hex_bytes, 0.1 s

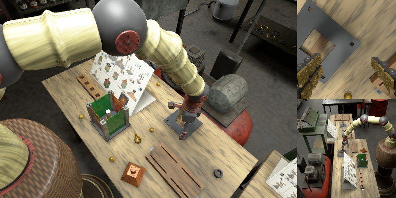R 207 784 438, -2 100 0, -11 0 -99, 97. Camera 863, 5 79 61, 100 -6 0

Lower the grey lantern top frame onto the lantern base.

86D7F08408057FD7E5435
